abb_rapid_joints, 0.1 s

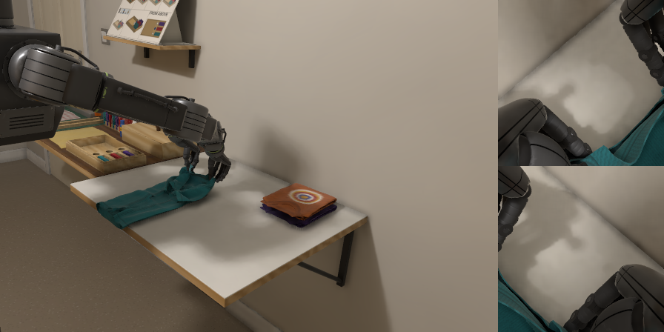R joints 69 17 -94 55 66 -42 43, 641 -60 838, -17 14 -98, 98 16 -15, 0, tips 13 31 105, 18 42 105, 4 43 106, -11 38 102, -23 40 92. L joints 61 16 -78 57 55 -49 39, 636 58 836, -17 -13 -98, -97 17 15, 0, tips 10 -35 104, 18 -43 106, 2 -47 104, -11 -39 102, -24 -40 92. Torso joints 780. Base. Camera -248 -1037 1385, 69 63 -35, 69 -72 7
T_ROB_R: MoveAbsJ [68.9,16.6,-94.5,55.2,65.9,-41.8,43.4], vmax, fine, tool0;
T_ROB_R: g_MoveTo 0.0;
T_ROB_R: Set_thumb [12.6,30.8,105.1];
T_ROB_R: Set_index [18.0,42.1,105.5];
T_ROB_R: Set_middle [3.6,42.7,106.0];
T_ROB_R: Set_ring [-10.6,38.2,102.4];
T_ROB_R: Set_little [-22.9,39.7,92.1];
T_ROB_L: MoveAbsJ [61.1,16.5,-78.4,56.6,54.8,-49.1,38.6], vmax, fine, tool0;
T_ROB_L: g_MoveTo 0.0;
T_ROB_L: Set_thumb [10.1,-35.0,104.0];
T_ROB_L: Set_index [18.3,-43.1,105.8];
T_ROB_L: Set_middle [2.0,-46.6,104.1];
T_ROB_L: Set_ring [-11.0,-38.8,102.2];
T_ROB_L: Set_little [-23.6,-40.2,92.0];
Set_torso [780.5];
Set_base [0.0,0.0,0.0];

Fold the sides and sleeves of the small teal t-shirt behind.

T_ROB_R: MoveAbsJ [66.8,10.2,-92.3,41.4,71.6,-40.0,33.2], vmax, fine, tool0;
T_ROB_R: Set_thumb [18.9,72.7,77.8];
T_ROB_R: Set_index [14.7,17.9,91.7];
T_ROB_R: Set_middle [4.4,29.8,98.8];
T_ROB_R: Set_ring [-10.6,38.1,102.4];
T_ROB_R: Set_little [-22.8,40.1,92.1];
T_ROB_L: MoveAbsJ [61.2,10.7,-77.3,43.9,58.5,-45.9,31.1], vmax, fine, tool0;
T_ROB_L: Set_thumb [19.1,-73.4,77.5];
T_ROB_L: Set_index [14.9,-18.3,91.8];
T_ROB_L: Set_middle [3.9,-37.7,99.8];
T_ROB_L: Set_ring [-10.5,-38.9,102.4];
T_ROB_L: Set_little [-23.6,-40.1,92.1];
Set_base [0.1,0.0,0.0];
